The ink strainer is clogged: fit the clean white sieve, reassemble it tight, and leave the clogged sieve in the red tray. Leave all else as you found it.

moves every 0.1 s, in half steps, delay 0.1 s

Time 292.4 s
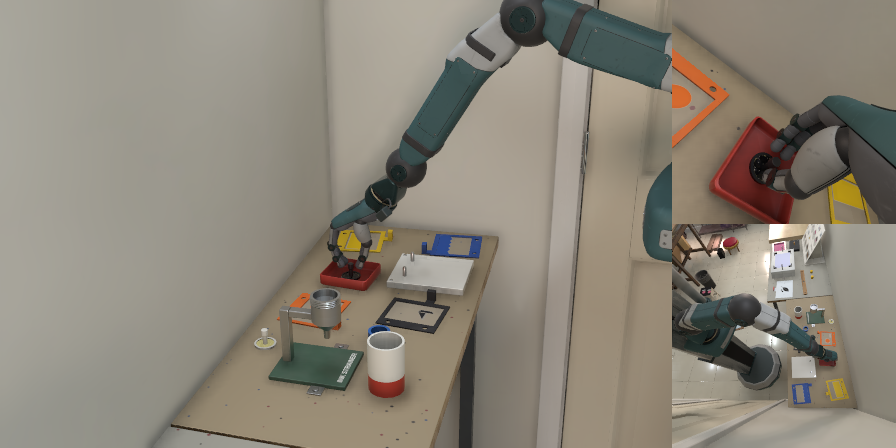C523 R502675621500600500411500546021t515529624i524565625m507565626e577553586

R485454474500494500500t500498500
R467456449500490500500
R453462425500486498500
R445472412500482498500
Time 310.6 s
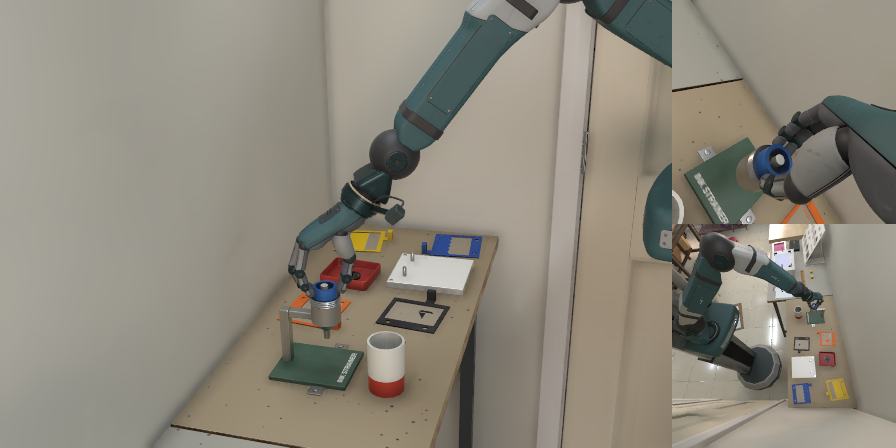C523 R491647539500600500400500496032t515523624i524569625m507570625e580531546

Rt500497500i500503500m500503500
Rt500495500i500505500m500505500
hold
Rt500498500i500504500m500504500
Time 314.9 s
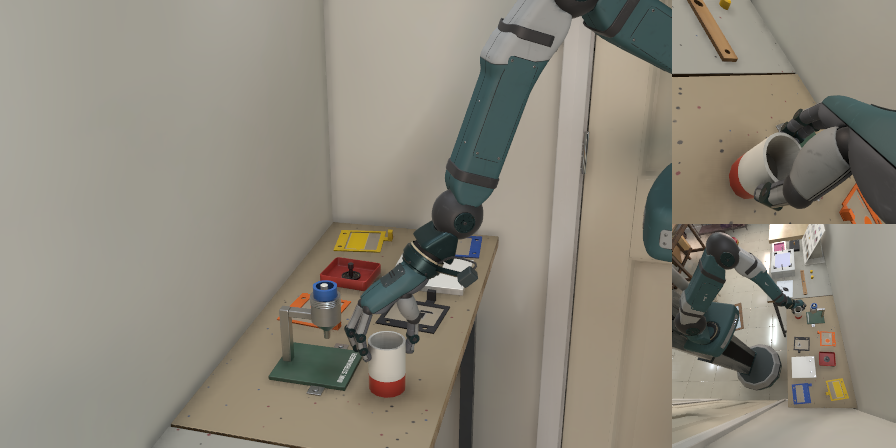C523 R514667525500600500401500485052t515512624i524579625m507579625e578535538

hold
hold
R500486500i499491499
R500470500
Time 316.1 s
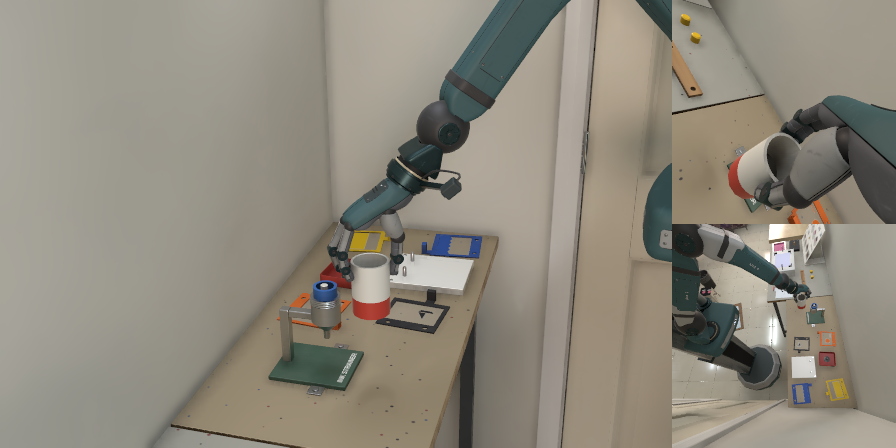C523 R507632529500600500401500489051t515512624i524578625m507579626e595517542

R436444541500508500500
R434468540500508500500
R447502533500506500500
R464528524500504500500
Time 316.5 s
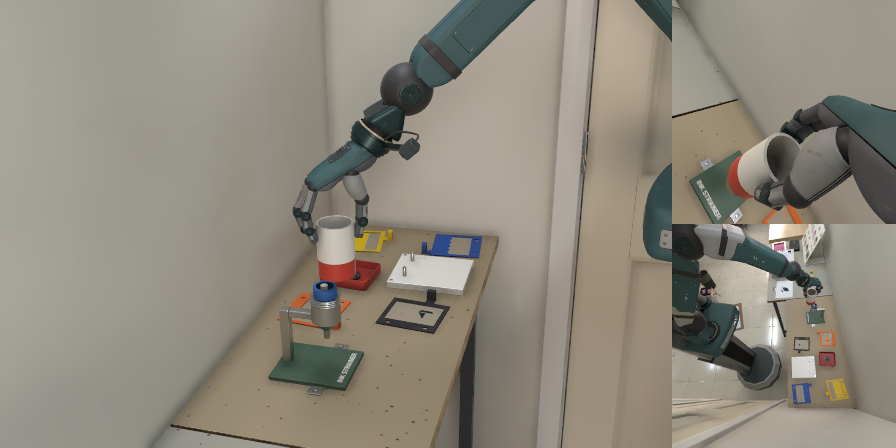C523 R494622537500600500400500495051t515512624i524578625m507579626e594517545

R482540515
R493540505500502502500
R500532502
R502520502
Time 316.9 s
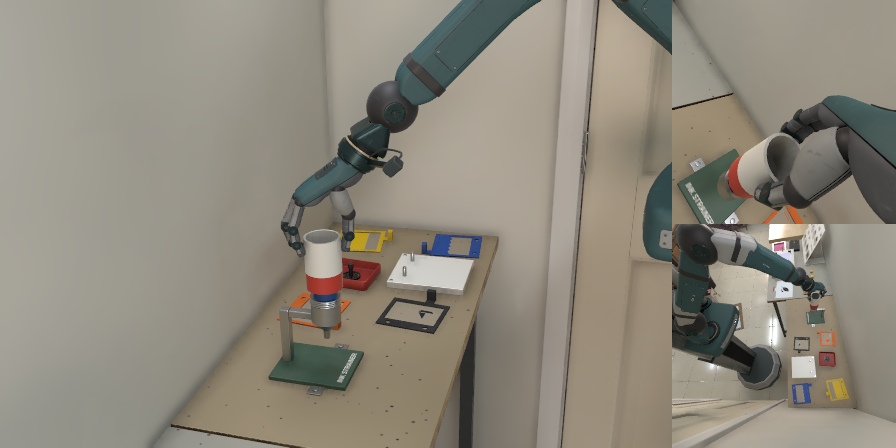C523 R491630539500600500400500496051t515512624i524578625m507579626e588522546

R500508500
R500504500
R500500500500500500500
hold
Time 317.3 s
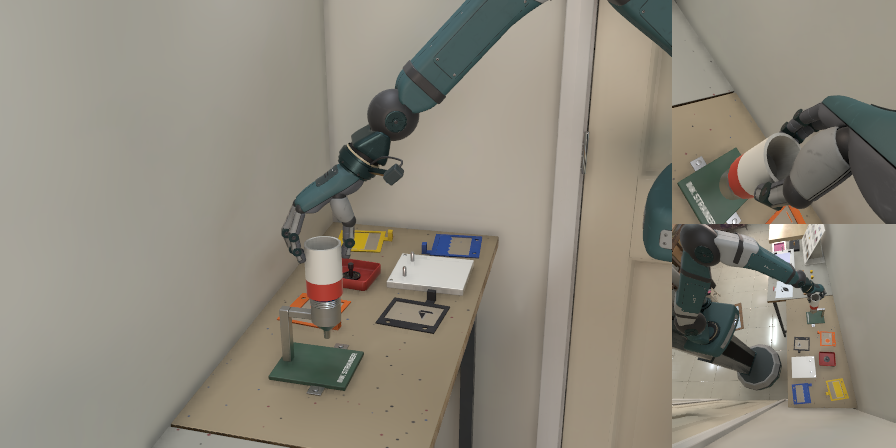C523 R491632539500600500400500496051t515512624i524578625m507579626e587523546

hold
R502500500
hold
R500502502
R500504502
R500504502
R500506502
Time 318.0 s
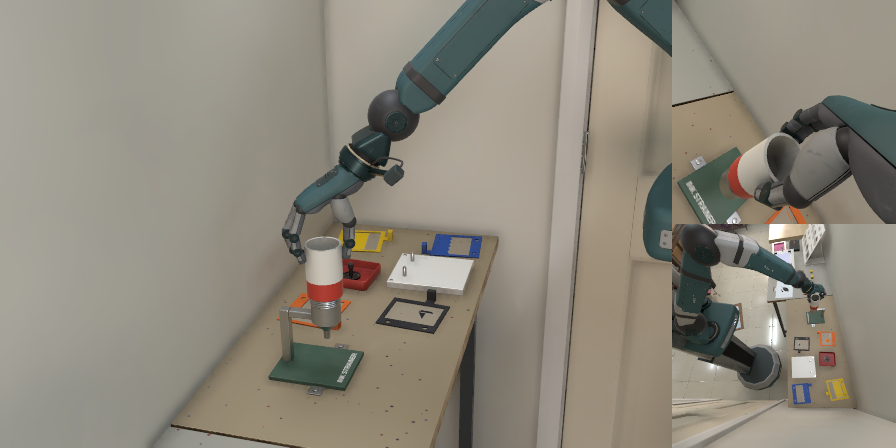C523 R491633539500600500400500496051t515512624i524578625m507579626e587523546

R500508500
R500506500
R500502500
hold
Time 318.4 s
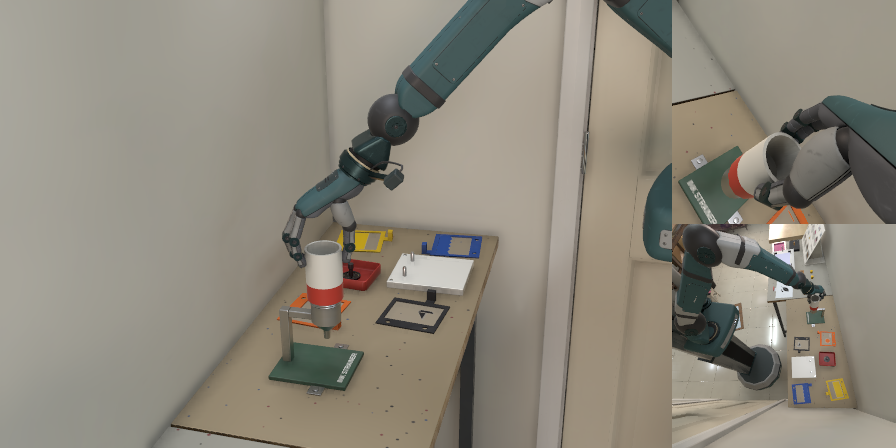C523 R491634539500600500400500496051t515512624i524578625m507578626e586524546

hold
Rt500508499i500496500m500496499
Rt499500500i499500500m500499500
Rt500498500i500502500m500502500
Rt500496500i500504500m500504500
Rt500493500i500508500m500509500
Rt500495500
Rt500498500m500504500
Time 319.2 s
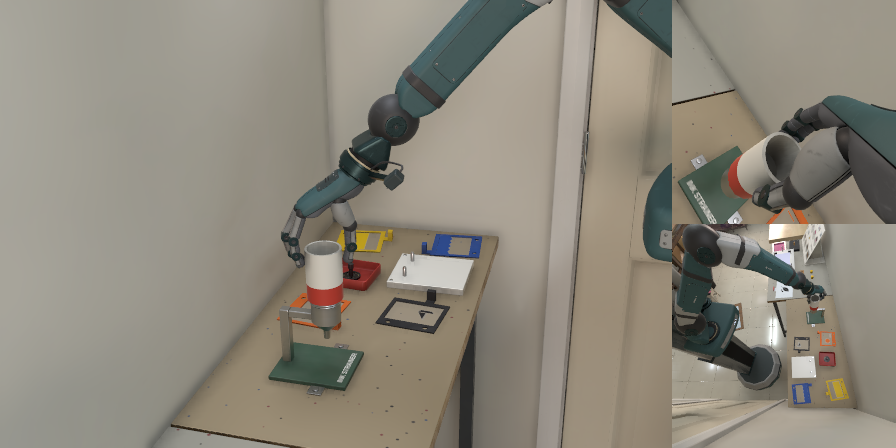C523 R491634539500600500400500496061t515507624i524583625m507584626e586524547

Rt500501500i500501500
Rt500489500i500512500m500512500
R500498500502498498500t500485500i500516500m500516500
R500496498505492493500
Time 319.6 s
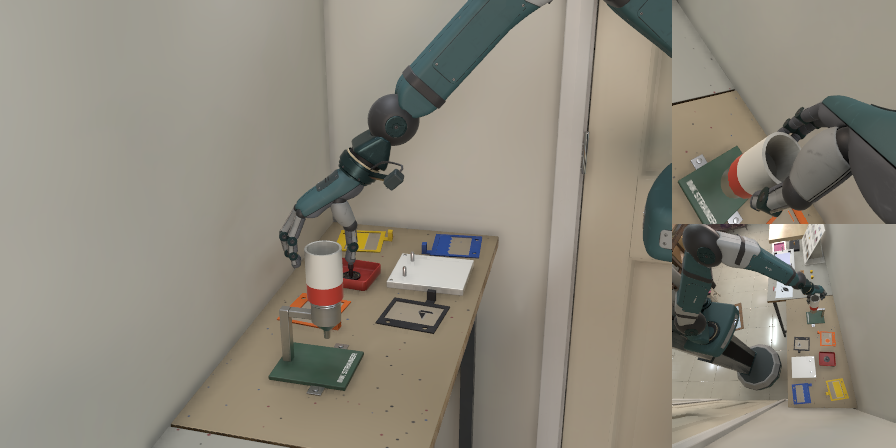C523 R491634539500600500400500496068t515505625i524588626m507588626e586524547

R498498498508488488500
R493500497515476479500t500498500
R489500494523460468500
R486500490530440460500
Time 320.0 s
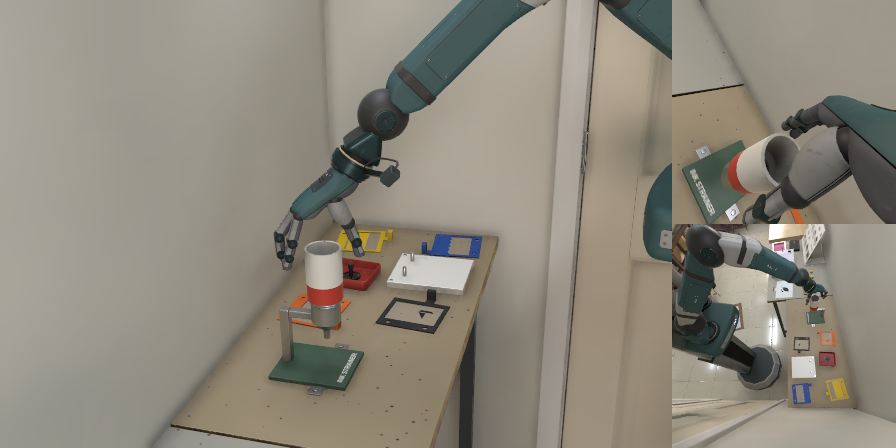C523 R490634539509599507401510487096t515490624i524603625m507603626e584526546

R488502490533420456500
R496504490531406458500
R507508491527398465500
R513510494520394472500
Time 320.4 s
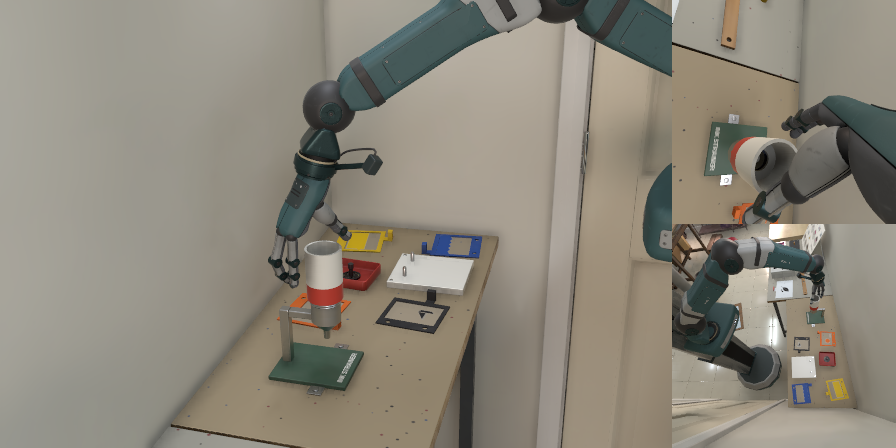C523 R489634539524589539429544445096t515490624i524603625m507604626e575539543

R516510497514392477500
R516508499511390480500t500506500i500495500m499496499
R514508502506390487500
R513508504503392491500t500505500i500495500m500496500
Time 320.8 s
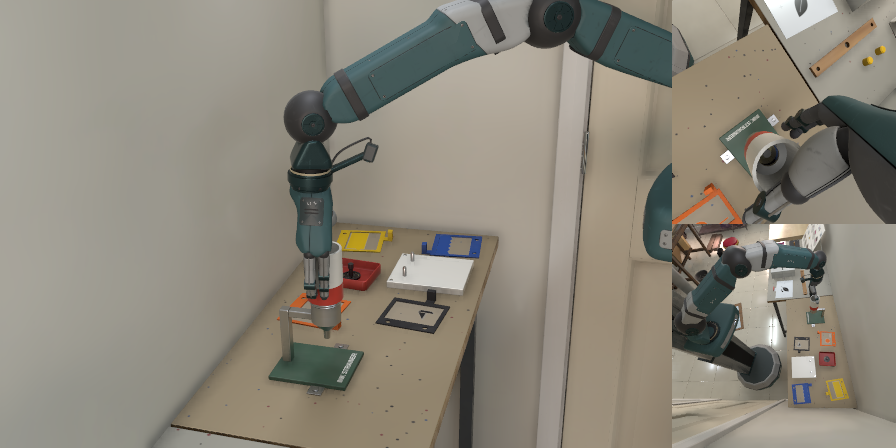C523 R490635538503581559487559420096t515491624i524603625m507603626e572545540

R511506506501394496500i500499500
R509504507500402500500t500507501i500496500m500495500
R507504507500414500500t500501500i500499500m500497500
R505502505500434500500t500499500m500499500
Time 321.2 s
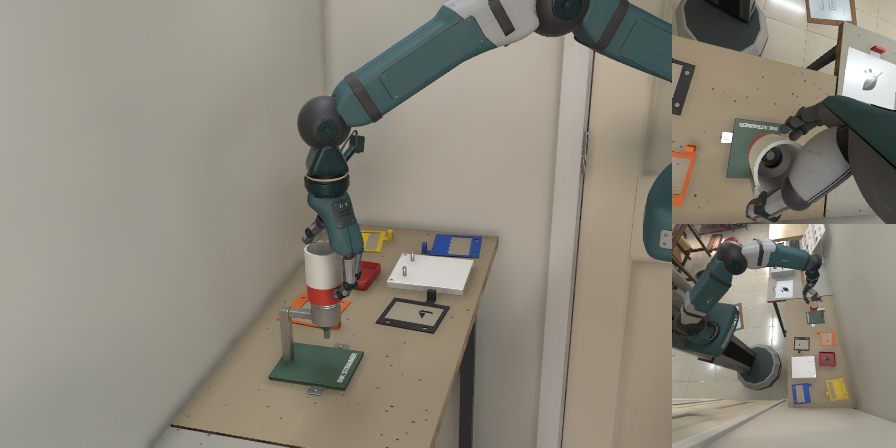C523 R491637539462580547550560437086t515497624i524597625m507599625e575540540

R503502504500456500500
R500502502500476500500t499498500
Rt500499500
R500500502
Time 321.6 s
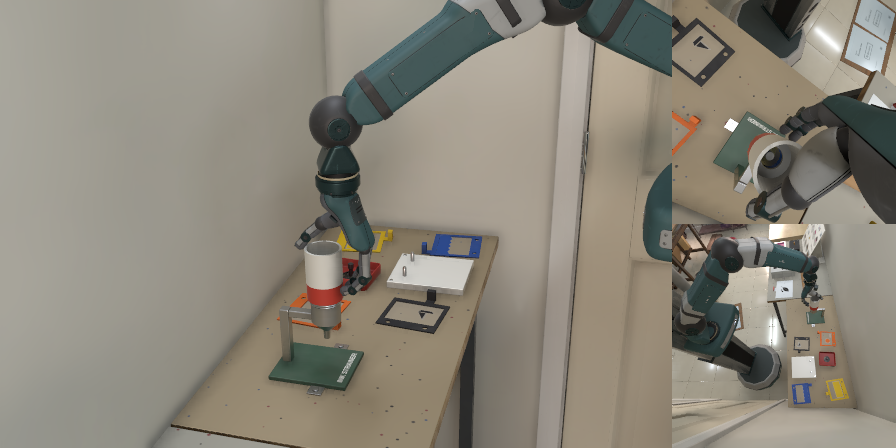C523 R492637539446580526571560465084t515497624i524596625m506596625e576537541

hold
Rt500501500
Rt500512500i500488500m500488500
hold
Rt500501500i500489500m500488500
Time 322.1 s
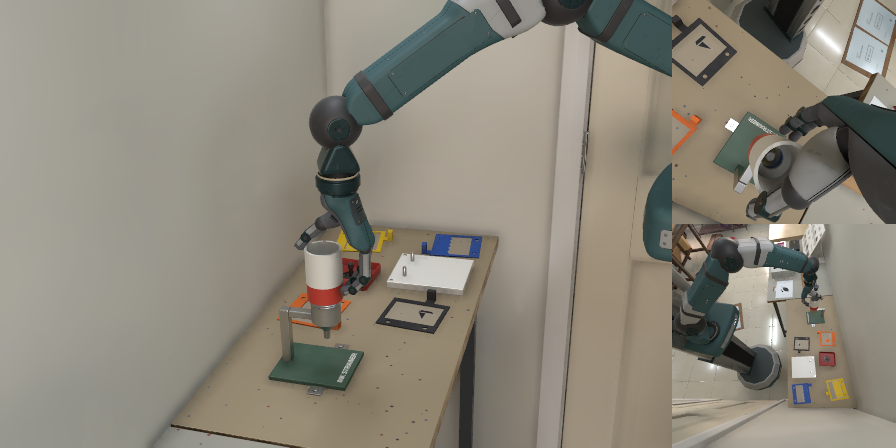C523 R492637539446580526572560465079t515500625i524593626m506594625e576537541

Rt500503501i500501500m500500499
Rt500510501i499500500m500499499
Rt500517500i499498500m500497499
R500500500500508500500t500515500i499495500m500495500
